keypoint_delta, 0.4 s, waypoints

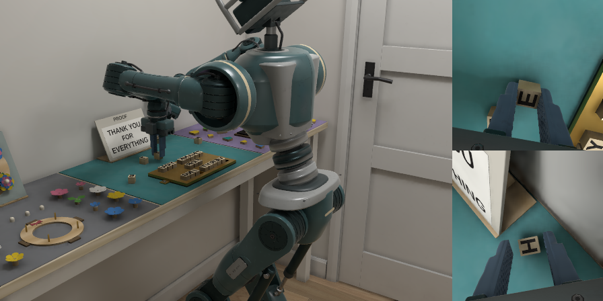R -261 562 1944, -44 87 -21, -43 0 90, 36. L -233 577 1731, -1 100 0, 85 0 -53, 23. Base. Camera 609, 0 31 95, 100 0 0

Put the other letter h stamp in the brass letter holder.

R500500500 L513464499488499500512500499 B500500500
